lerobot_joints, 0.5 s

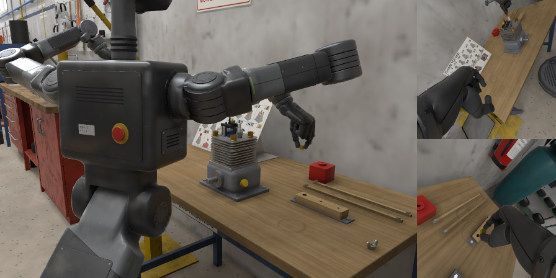R joints 118 54 -119 110 -99 109 -29, 422 -366 939, 1 -1 -100, -18 -98 1, 2, tips 15 36 125, 16 60 125, 7 45 63, -10 42 56, -22 42 51. L joints 138 76 -109 96 125 -83 -36, 412 362 1113, 0 0 -100, -50 87 1, 12, tips 17 -28 106, 17 -67 108, 6 -43 74, -10 -40 66, -21 -39 59. Torso joints 253. Base. Camera -688 -572 1233, 87 42 -24, 43 -90 -1
{"right_j1.pos": 117.8, "right_j2.pos": 53.9, "right_j3.pos": -119.3, "right_j4.pos": 110.3, "right_j5.pos": -98.5, "right_j6.pos": 109.1, "right_j7.pos": -28.9, "right_grip.pos": 2, "right_thumb_x.pos": 15.3, "right_thumb_y.pos": 35.6, "right_thumb_z.pos": 124.6, "right_index_x.pos": 15.5, "right_index_y.pos": 60.3, "right_index_z.pos": 125.5, "right_middle_x.pos": 6.7, "right_middle_y.pos": 45.2, "right_middle_z.pos": 63.1, "right_ring_x.pos": -10.1, "right_ring_y.pos": 42.3, "right_ring_z.pos": 56.0, "right_little_x.pos": -21.9, "right_little_y.pos": 42.0, "right_little_z.pos": 50.8, "left_j1.pos": 138.0, "left_j2.pos": 76.4, "left_j3.pos": -109.0, "left_j4.pos": 96.0, "left_j5.pos": 125.3, "left_j6.pos": -83.1, "left_j7.pos": -36.5, "left_grip.pos": 13, "left_thumb_x.pos": 17.2, "left_thumb_y.pos": -27.7, "left_thumb_z.pos": 106.1, "left_index_x.pos": 17.2, "left_index_y.pos": -66.8, "left_index_z.pos": 108.0, "left_middle_x.pos": 6.3, "left_middle_y.pos": -43.0, "left_middle_z.pos": 73.7, "left_ring_x.pos": -10.1, "left_ring_y.pos": -40.1, "left_ring_z.pos": 66.0, "left_little_x.pos": -21.3, "left_little_y.pos": -39.3, "left_little_z.pos": 59.2, "t1.pos": 252.5, "forward.pos": 0.0, "left.pos": 0.0, "turn_left.pos": 0.0}

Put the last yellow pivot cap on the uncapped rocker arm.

{"right_j1.pos": 130.3, "right_j2.pos": 36.3, "right_j3.pos": -121.5, "right_j4.pos": 113.8, "right_j5.pos": -81.5, "right_j6.pos": 106.4, "right_j7.pos": -24.2, "right_grip.pos": 1, "right_thumb_x.pos": 16.1, "right_thumb_y.pos": 45.4, "right_thumb_z.pos": 121.7, "right_index_x.pos": 16.8, "right_index_y.pos": 50.7, "right_index_z.pos": 122.3, "right_middle_x.pos": 6.7, "right_middle_y.pos": 45.2, "right_middle_z.pos": 63.0, "right_ring_x.pos": -10.6, "right_ring_y.pos": 41.8, "right_ring_z.pos": 56.6, "right_little_x.pos": -21.2, "right_little_y.pos": 41.2, "right_little_z.pos": 51.4, "left_j1.pos": 138.1, "left_j2.pos": 76.4, "left_j3.pos": -109.0, "left_j4.pos": 95.9, "left_j5.pos": 125.3, "left_j6.pos": -83.1, "left_j7.pos": -36.5, "left_grip.pos": 13, "left_thumb_x.pos": 17.1, "left_thumb_y.pos": -27.6, "left_thumb_z.pos": 106.1, "left_index_x.pos": 17.5, "left_index_y.pos": -66.1, "left_index_z.pos": 107.9, "left_middle_x.pos": 6.3, "left_middle_y.pos": -43.4, "left_middle_z.pos": 73.4, "left_ring_x.pos": -10.2, "left_ring_y.pos": -40.6, "left_ring_z.pos": 65.3, "left_little_x.pos": -21.3, "left_little_y.pos": -39.7, "left_little_z.pos": 58.9, "t1.pos": 251.9, "forward.pos": -0.1, "left.pos": 0.0, "turn_left.pos": 0.0}
